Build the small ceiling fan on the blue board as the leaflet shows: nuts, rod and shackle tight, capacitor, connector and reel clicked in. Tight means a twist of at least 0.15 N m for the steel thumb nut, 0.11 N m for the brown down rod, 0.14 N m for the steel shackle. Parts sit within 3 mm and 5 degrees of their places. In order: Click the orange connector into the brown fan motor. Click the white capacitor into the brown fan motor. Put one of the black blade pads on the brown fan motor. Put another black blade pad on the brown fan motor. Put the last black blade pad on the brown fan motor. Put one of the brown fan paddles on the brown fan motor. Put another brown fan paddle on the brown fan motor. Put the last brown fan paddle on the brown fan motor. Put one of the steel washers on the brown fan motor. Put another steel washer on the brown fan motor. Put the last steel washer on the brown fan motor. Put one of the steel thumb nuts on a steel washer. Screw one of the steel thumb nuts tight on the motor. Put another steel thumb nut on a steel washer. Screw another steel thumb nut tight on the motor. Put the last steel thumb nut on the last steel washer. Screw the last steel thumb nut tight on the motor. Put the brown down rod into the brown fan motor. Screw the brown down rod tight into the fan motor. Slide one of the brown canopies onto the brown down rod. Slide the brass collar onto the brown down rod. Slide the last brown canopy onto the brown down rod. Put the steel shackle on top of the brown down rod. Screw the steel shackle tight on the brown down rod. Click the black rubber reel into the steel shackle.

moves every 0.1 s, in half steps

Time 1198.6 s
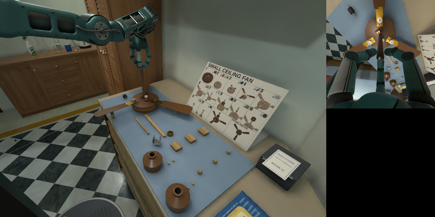C536 R472574451500600500587500451021t500481652i516509652m483510652e445521392

R500500500500510500500t500504500i496498500m504498500
R500500500500518500500t500502500i499499500m502499500
R500502500500546500500t500508496i489494494m511494494
R500504500500574500500t500516491i479488486m521488486
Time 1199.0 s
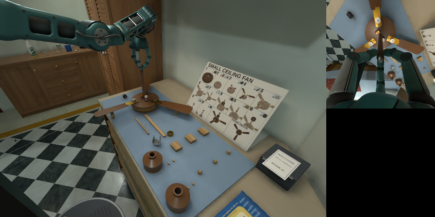C536 R472575452500600500577500436015t500484652i513508652m486508652e444528390

R500502500500588500500t500520488i475486482m526485481
R500500500500590500500t500520489i475486482m526485481
R498500500500590500500t500520488i474485481m527484480
R498500500500592500500
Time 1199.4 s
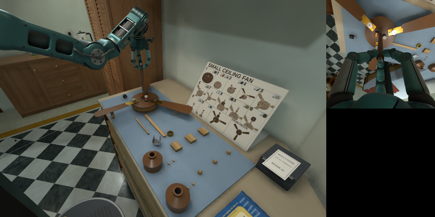C536 R472575451500600500523500403012t500485651i512507651m487508651e438541386

R498500500500592500500t500521488
R498500500500584500500
R500500500502554498500
hold
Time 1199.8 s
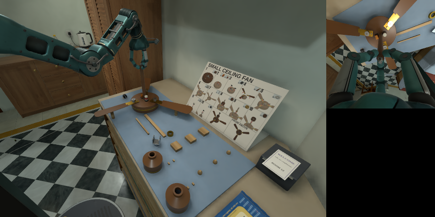C536 R472575451500600500469500405012t500485651i512507651m487508651e432546385

hold
R500498502
Rt500516492i480489487m521488486
R500498502500498500500t500505497i493496496m508495496
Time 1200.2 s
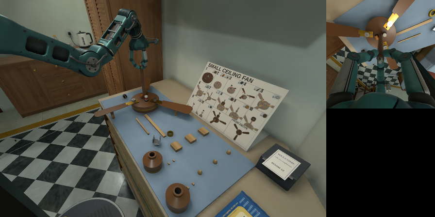C536 R472575451500600500466501406013t500485651i512507651m487508651e432547385

R500498500500496500500t500499500i501500500m499500500
R500498500500492500500t500499500
R500498502500482500500t500499500i501501500m499501500
R500500500498454500500t500498500i501501500m499501500
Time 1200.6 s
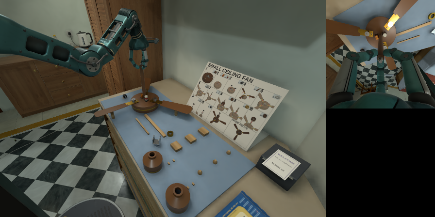C536 R472575451501600500470501405017t500483651i514508652m485509652e433546385

R500500498498424500500t500497499i502501499m498501499
R500500498500410502500t500499500
R500498500500408502500
R502500500500408500500t500500501i502501500m499501500
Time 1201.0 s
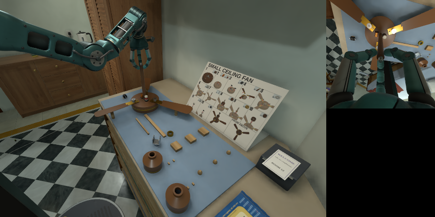C536 R471574451500600500532500405021t500481651i516509651m483510651e439540386

R502500500500410500500t500498501i502501501m498501501
R500500500500414502500t500497501i502501501
R500500502500418502500i502501501
R500498500500444500500
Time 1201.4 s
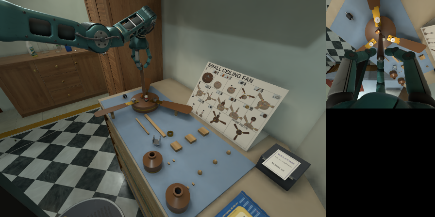C536 R471575451500600500578500438025t500479652i518510652m482511652e445524391

R500498500500476500500t500499500
hold
hold
R500500498500502500500t500501500
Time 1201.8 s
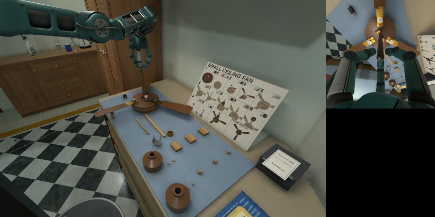C536 R472574452500600500588500453026t500478652i519511652m482511652e446519392

R500500498500504500500t500505500i497498500m503498500
R500500500500506500500
R500500500500506500500t500505500i496498500m504498500
R500502500500508500500t500504500i496498500m504498500
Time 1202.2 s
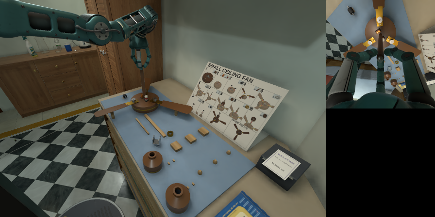C536 R472574451500600500587500450020t500482652i516509652m484509652e445522392

R500502500500518500500t500499500i496498500m504498500
R500502500500546500500t500504498i496497498m505497498
R502504500500574500500t500512494i487492492m514492492
R500502500500588500500t500518491i481489487m520488486
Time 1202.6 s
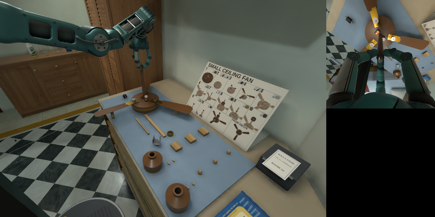C536 R472575451500600500572500431015t500484652i513508652m486508652e443532389

R498502500500592500500t500519490i480488486m522487485
R500500500502592500500t500521488i477487484m524486483
R500500500502590498500m524486482
R500500500500590498500i477486483
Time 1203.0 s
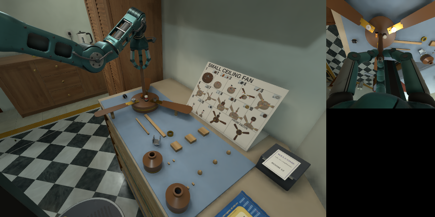C536 R472575451500600500506500400013t500485652i512507651m487507651e436544385

R498500500500584500500t500521488m524485482
R500500502500554500500
R500500502500520500500t500522487i476486482m525485481
hold
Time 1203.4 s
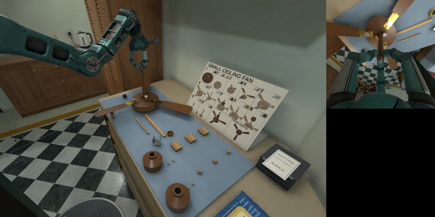C536 R472575451500600500466500406012t500485652i512507651m487507651e432546386

hold
R500498500t500511494i487492492m514492492
R500498500500496500500t500499500i499500500m501500500
R500498500500490500500i501500500m499500500
